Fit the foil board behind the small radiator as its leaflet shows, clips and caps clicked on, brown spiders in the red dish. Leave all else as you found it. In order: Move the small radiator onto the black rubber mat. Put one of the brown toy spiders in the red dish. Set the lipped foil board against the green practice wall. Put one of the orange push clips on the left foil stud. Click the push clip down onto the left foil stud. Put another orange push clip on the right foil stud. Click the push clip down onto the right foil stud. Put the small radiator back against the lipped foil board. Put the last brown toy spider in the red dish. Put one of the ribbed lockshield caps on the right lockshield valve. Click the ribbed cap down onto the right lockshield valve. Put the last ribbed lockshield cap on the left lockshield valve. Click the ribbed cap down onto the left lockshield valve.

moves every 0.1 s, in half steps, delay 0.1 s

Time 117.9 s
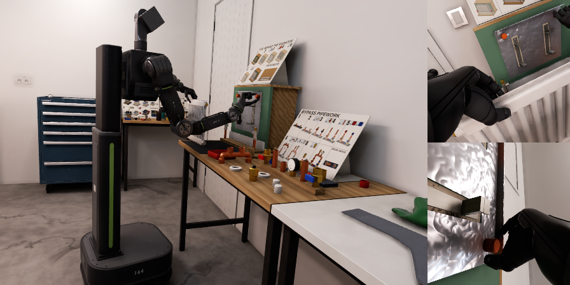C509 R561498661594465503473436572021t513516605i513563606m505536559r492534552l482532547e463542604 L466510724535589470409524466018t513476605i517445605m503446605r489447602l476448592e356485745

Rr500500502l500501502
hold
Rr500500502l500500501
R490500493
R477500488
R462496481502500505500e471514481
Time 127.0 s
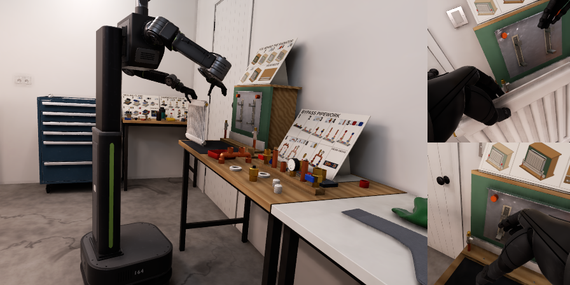C509 R501496688493585551591484538072t512498605i517582606m503585605r489585602l477581589e504470584 L466510725535589470409524465018t513476605i517445605m503446605r489448603l476447592e357461741

R449498486492502488500t500509500i500490500m500488500r500489500l500488501e503490528
R444494497495498491500t500505500i500489500m500488500r500489500l500497500e531432549
R450496495494498493500t500506500i500491500m500490500r500489500l500500499e557346575
R450504485494500493500i500496500m500495500r500495500l500498499e553288604
R452514470t500504500i500498500m500497500r500496500e524266624
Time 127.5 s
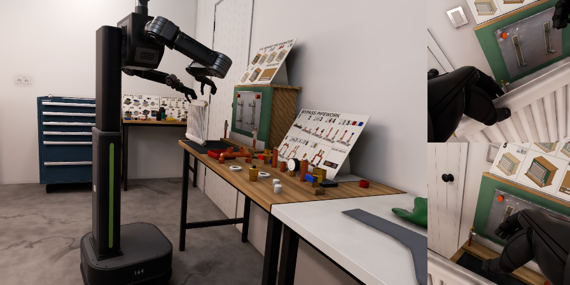C509 R488495687500588548590479539042t512511605i517565606m503566605r489567602l477570592e510452596 L466510724535589470409524465018t513476605i517445605m503446605r489448603l476447592e357460740

R467514466495504496500t500502500i500497500e495320605
Rt501511498i500493499m500496499e490390563
Rt500501500i500500499m500499500
Ri500502500
hold
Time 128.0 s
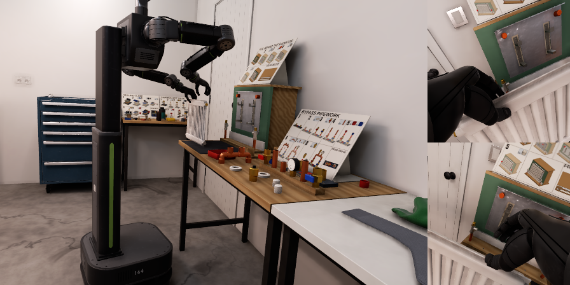C509 R483498683503589546590477538032t513517604i517562605m503563605r489564602l477566591e510429608 L466510724535589470409524465018t513476605i517445605m503446605r489448603l476447592e357461740

Rm500501500
R497504497t500501500i500499500m500499500r500498500l500499500 L498498495t502488497i500506499m500503499r500502499
R497518497 Lt500498500i500501500m500501500r500501500l500501500
R497532497498500499500 Lt500501500i500499500m500499500r500499500l500499500
R500540496 L500498496500500500500t500501500i500498500m500498500r500498500l500498500
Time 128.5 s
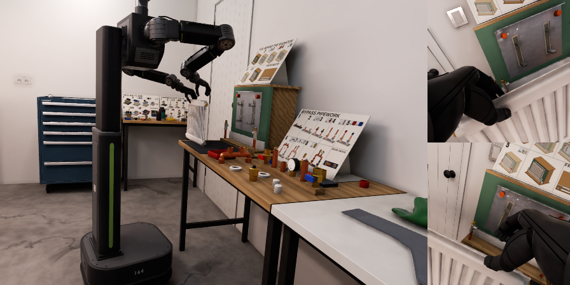C509 R483499683503589546590477538035t512515605i517563605m503563605r489563603l477565591e509431609 L466510724535589470409524465020t512478605i517445606m503446605r489448603l476447592e357461740

R500542496l500499500e495528511 Lt501501500i500498500m500497500r500497500l500497500
R501540498e495524511 L499502497
R499538497e494530508 L499504497
R499536497e497532503 L499506497r500497500l500496500
R497532497e500534496 L499504497i500501500
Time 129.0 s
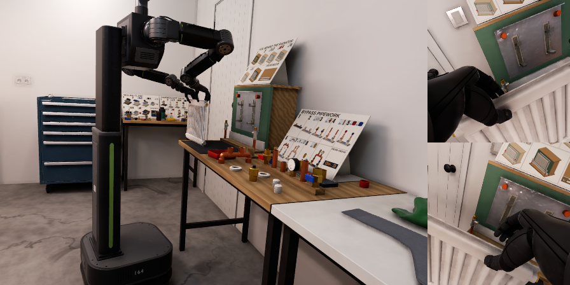C509 R483508683503589545590478538034t512516605i517563605m503562605r489562603l477564591e509437611 L466511724535589470409524465023t513479605i517443606m503443605r489444603l476444592e357461740

hold
R500510496 Lm501500500l501499500
Lr501500499
hold
R499498497
